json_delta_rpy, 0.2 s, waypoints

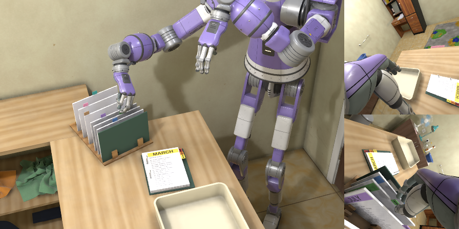R 523 -415 182, 39 -19 -90, 44 90 0, 13, tips 15 33 125, 23 61 125, 6 61 125, -10 40 66. L 480 -66 475, 0 0 -100, -100 0 0, 96, tips 15 12 123, 21 -106 124, 4 -106 125, -13 -107 122. Base. Camera 1766 554 1378, -67 -40 -62, -49 87 -4

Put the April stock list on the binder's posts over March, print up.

{"right": {"position": {"x": 0.0, "y": 0.0, "z": -12.0}, "rotation": {"roll": -0.1, "pitch": -0.1, "yaw": 0.3}, "thumb": {"thumb_x": 0.1, "thumb_y": -0.1, "thumb_z": 0.0}, "index": {"index_x": 0.8, "index_y": -0.3, "index_z": 0.7}, "middle": {"middle_x": 0.2, "middle_y": -0.8, "middle_z": -0.7}, "ring": {"ring_x": 0.0, "ring_y": 0.0, "ring_z": 0.1}}, "left": {"position": {"x": 0.0, "y": 0.1, "z": 0.3}}, "base": {"forward": -0.1, "left": 0.0, "turn_left": 0.0}}
